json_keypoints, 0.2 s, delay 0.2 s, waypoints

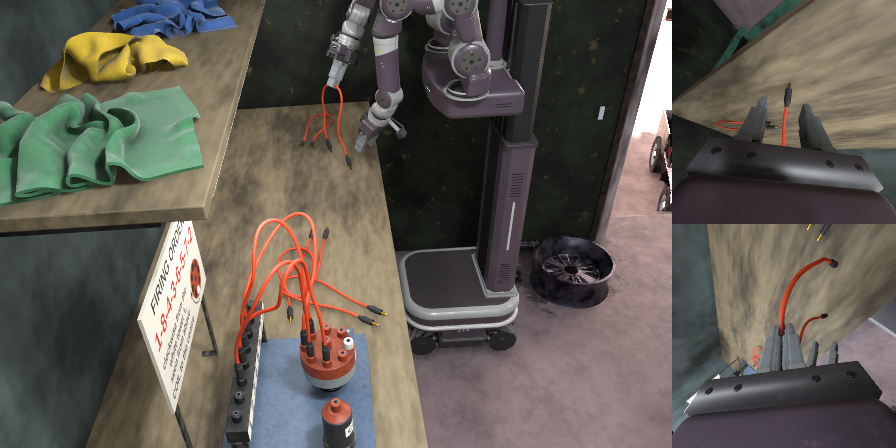R 447 -7 1099, 42 30 -86, -69 -51 -51, 6. L 358 101 928, 34 -34 -88, 67 74 -3, 45. Base. Camera 428 1784 1831, 2 -81 -58, -100 2 -6
{"right": {"points": [396.9, -42.4, 1201.5, 456.0, 0.1, 1105.2, 438.0, -13.2, 1091.8]}, "left": {"points": [317.3, 141.9, 1033.8, 379.5, 125.1, 927.4, 335.9, 76.9, 929.4]}, "base": [0.0, 0.0, 0.000]}

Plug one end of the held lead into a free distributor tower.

{"right": {"points": [397.6, -42.5, 1200.8, 454.4, -1.5, 1102.8, 440.6, -11.7, 1092.6]}, "left": {"points": [345.6, 126.2, 1005.4, 397.0, 116.7, 892.6, 353.7, 68.3, 895.7]}, "base": [-0.1, -0.4, 0.000]}
